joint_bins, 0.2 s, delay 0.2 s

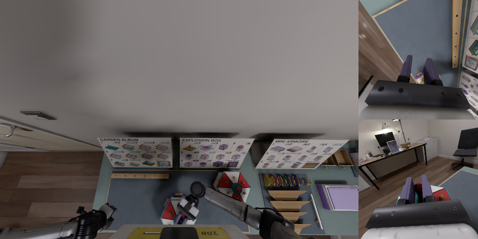R joints -7 25 -66 95 98 -79 69, -16 2 235, -82 57 0, 57 82 0, 18. L joints -9 75 -83 129 -3 -54 -30, 21 343 215, 0 0 -100, 86 -51 0, 28. Torso joints 701. Base. Head 0 69. Camera 216 0 994, 36 0 -93, 0 -100 0

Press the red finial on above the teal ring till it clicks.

128 128 128 127 128 128 127 0 128 128 128 128 128 128 128 77 128 128 128 128 128 128
